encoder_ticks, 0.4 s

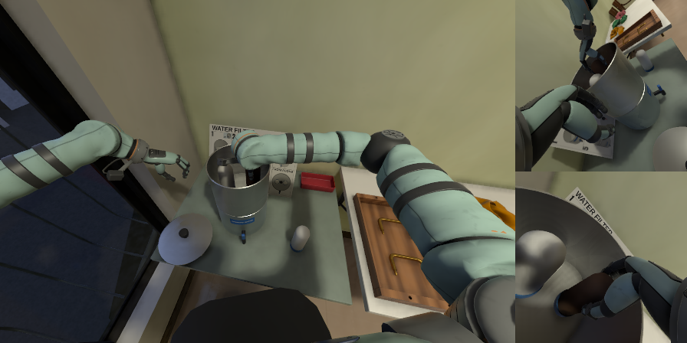R joints 79 37 -74 103 82 -113 136, 508 -63 296, 0 0 -100, 95 -30 0, 48, tips 13 9 105, 18 70 105, 3 69 105. L joints 63 65 -57 97 127 -64 -21, 492 174 324, 1 -9 -100, -28 96 -9, 22, tips 13 -23 104, 18 -57 105, 3 -58 105. Torso joints 319. Base. Camera 103 -12 729, 67 -11 -73, -16 -99 1
2948,2472,1208,3216,2985,762,3592,48,13,9,105,18,70,105,3,69,105,2769,2792,1396,3152,3497,1315,1810,22,13,-23,104,18,-57,105,3,-58,105,319,0,0,2048

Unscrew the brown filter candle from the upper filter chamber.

2947,2472,1208,3215,2985,763,3590,30,17,56,87,17,35,95,4,50,100,2859,2685,1415,3048,3608,1182,1754,26,13,-19,104,18,-59,105,3,-58,105,319,0,0,2048
